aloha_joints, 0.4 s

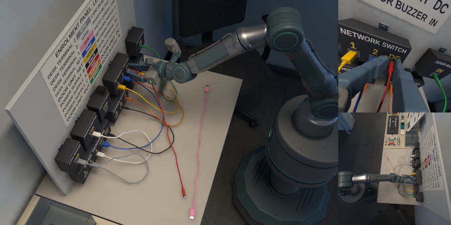R joints -26 31 102 44 -28 142, 753 265 187, 93 9 -35, 13 -99 8, 17. Torso joints 23. Base. Camera 116 1003 1254, 30 -48 -82, -86 -52 -1
[-0.458, 0.533, 1.777, 0.772, -0.493, 2.476, 0.18, 0.023, 0.000, 0.000, 0.000]

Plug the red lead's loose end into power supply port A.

[-0.473, 0.376, 1.874, 0.829, -0.332, 2.303, 0.18, 0.023, 0.000, 0.000, 0.000]
